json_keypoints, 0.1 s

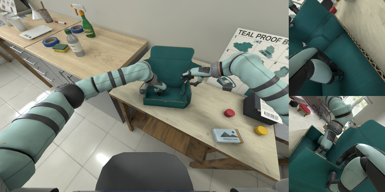R 478 -207 117, 10 22 -97, 40 88 24, 12, tips 15 22 90, 14 57 92, 5 37 62. L 478 -84 14, 1 0 -100, -7 100 0, 0, tips 9 -37 104, 15 -41 104, 4 -43 105. Base. Head 0 48. Camera 139 0 503, 56 0 -83, 0 -100 0
{"right": {"points": [465.6, -233.1, 233.7, 471.6, -221.0, 113.4, 484.4, -193.0, 121.1], "thumb": [14.8, 22.3, 90.1], "index": [14.4, 56.6, 91.9], "middle": [5.3, 36.7, 62.3]}, "left": {"points": [477.5, -83.9, 134.4, 477.8, -73.6, 14.4, 479.2, -93.5, 14.3], "thumb": [8.8, -37.5, 103.8], "index": [14.8, -40.7, 104.2], "middle": [4.1, -43.2, 104.8]}, "base": [0.0, 0.0, 0.000], "head": [0.001, 0.836]}

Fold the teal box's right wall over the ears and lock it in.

{"right": {"points": [467.1, -233.9, 232.6, 473.1, -221.1, 112.4, 485.7, -193.7, 119.9], "thumb": [15.1, 22.6, 89.6], "index": [14.3, 56.7, 91.3], "middle": [5.3, 36.9, 61.7]}, "left": {"points": [478.8, -83.6, 121.1, 478.4, -72.9, 1.1, 479.8, -92.8, 1.0], "thumb": [15.4, -58.2, 94.8], "index": [16.8, -29.5, 99.0], "middle": [4.3, -36.7, 101.8]}, "base": [0.0, -0.1, 0.000], "head": [0.002, 0.836]}
